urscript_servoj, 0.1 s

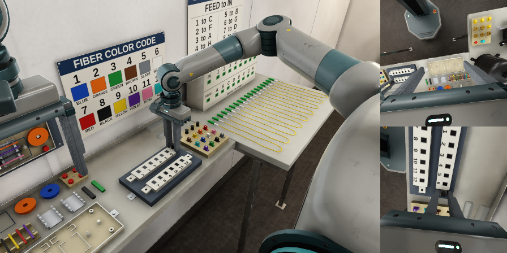R joints 98 35 -112 97 -86 72 -31, 628 -203 41, 0 0 -100, 100 2 0, 27. L joints 125 53 -98 122 119 -96 70, 454 260 316, 0 0 -100, 0 100 0, 128. Torso joints 750. Base. Camera 98 319 627, 54 -63 -56, -76 -65 0
servoj([1.7135, 0.6192, -1.9619, 1.7015, -1.4958, 1.2524, -0.5449]) # right
rq_move(202) # right
servoj([2.1839, 0.9236, -1.7038, 2.1354, 2.0709, -1.6762, 1.2155]) # left
rq_move(0) # left
set_torso([0.750])
set_base([0.000, 0.000, 0.0000])

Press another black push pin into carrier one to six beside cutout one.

servoj([1.7461, 0.6420, -1.9470, 1.7094, -1.4699, 1.2850, -0.5656]) # right
servoj([2.1843, 0.9235, -1.7036, 2.1363, 2.0712, -1.6761, 1.2164]) # left
set_base([0.000, 0.000, 0.0001])
